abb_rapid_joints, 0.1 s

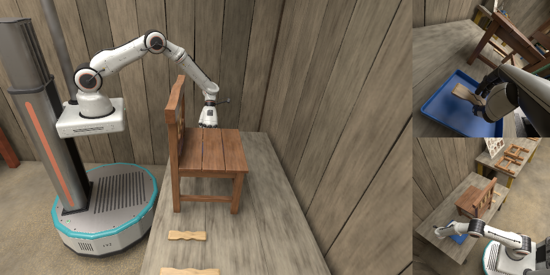R joints -4 58 79 -59 77 116, 667 -90 83, 1 0 -100, -34 -94 0, 28, tips 21 38 177, 34 86 179, 9 88 178, -15 61 79, -31 60 72. Torso joints 426. Base. Camera 283 -1116 780, 27 80 -53, 95 -30 4
MoveAbsJ [-3.9,58.4,78.6,-59.3,76.7,115.5], vmax, fine, tool0;
g_MoveTo 28.0;
Set_thumb [20.6,37.8,176.9];
Set_index [34.2,86.0,178.6];
Set_middle [9.0,88.1,178.1];
Set_ring [-14.7,61.2,79.3];
Set_little [-31.3,59.6,71.9];
Set_torso [426.0];
Set_base [0.0,0.0,0.0];

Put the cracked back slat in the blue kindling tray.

MoveAbsJ [-4.1,58.9,78.8,-59.2,76.1,116.2], vmax, fine, tool0;
g_MoveTo 13.4;
Set_thumb [22.7,55.2,173.1];
Set_index [32.4,77.0,175.4];
Set_middle [9.0,80.8,175.7];
Set_ring [-15.0,61.7,78.9];
Set_little [-30.7,59.5,72.0];
Set_base [0.1,0.1,0.0];
